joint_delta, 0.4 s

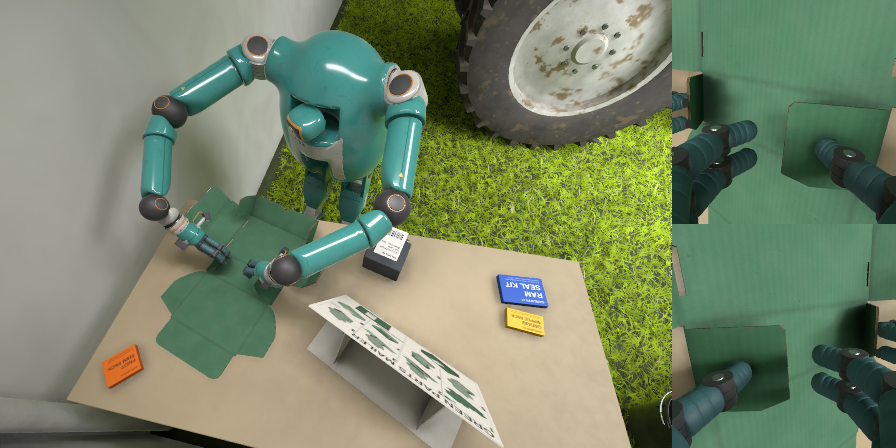R joints 76 46 -79 64 123 -60 -71, 552 -119 64, -5 56 -82, 3 83 56, 44, tips 0 -33 146, 12 28 146, -12 28 146. L joints 70 33 -59 60 99 -68 -58, 555 31 65, -5 -56 -83, -4 83 -56, 42, tips 0 32 145, 12 -28 147, -12 -28 147. Torso joints 483. Base. Camera 787 402 898, -50 -25 -83, -44 90 0

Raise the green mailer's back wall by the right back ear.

R518543486511460455514497t500503500i500501500m500500500 L511554487535475449518497t500497500i500499500m500499500 B500500500
